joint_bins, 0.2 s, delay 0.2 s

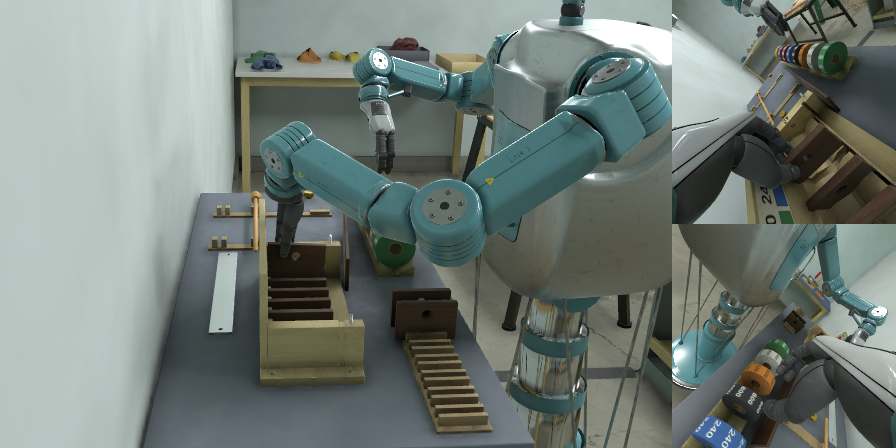R joints -8 65 18 120 105 -91 -65, 293 -343 174, 0 0 -100, -2 100 0, 40, tips 15 19 124, 24 74 125, 6 74 125. L joints 59 18 -53 80 73 -75 -47, 512 26 128, 12 1 -99, 1 100 1, 9, tips 16 -34 125, 24 -58 126, 6 -58 125. Torso joints 383. Base. Camera 530 1236 601, -8 -94 -34, -100 8 3

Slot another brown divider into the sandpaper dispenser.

128 128 128 128 128 128 128 107 128 128 128 128 128 128 128 128 128 128 128 128 128 128 128 128 63 128 133 128 128 124 128 128 124 128 128 128 128 128
